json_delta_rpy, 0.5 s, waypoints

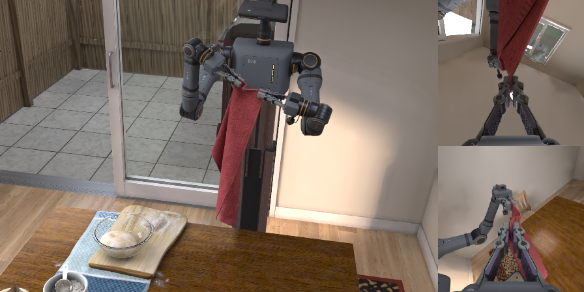R 498 -61 747, 34 85 -41, 78 -49 -39, 4. L 548 38 723, -14 -97 19, 91 -20 -36, 2. Camera 2259 110 1376, -88 -12 -46, -15 99 4

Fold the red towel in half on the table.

{"right": {"position": {"x": -0.2, "y": 0.0, "z": 0.3}, "rotation": {"roll": -0.1, "pitch": -0.1, "yaw": 0.1}, "grip": 0.00}, "left": {"position": {"x": -8.3, "y": 9.1, "z": 25.9}, "rotation": {"roll": 8.0, "pitch": -18.7, "yaw": 10.6}, "grip": 0.00}}
